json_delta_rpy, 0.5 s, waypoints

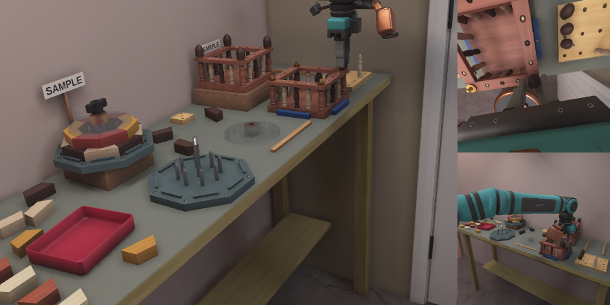R 731 -100 971, 0 0 -100, 35 -94 0, 30. Camera -127 950 1324, 73 -55 -41, -63 -77 -9

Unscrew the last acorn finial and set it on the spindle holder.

{"arm": {"position": {"x": -0.4, "y": -0.8, "z": -0.3}, "rotation": {"roll": 0.2, "pitch": 0.1, "yaw": -17.1}}}
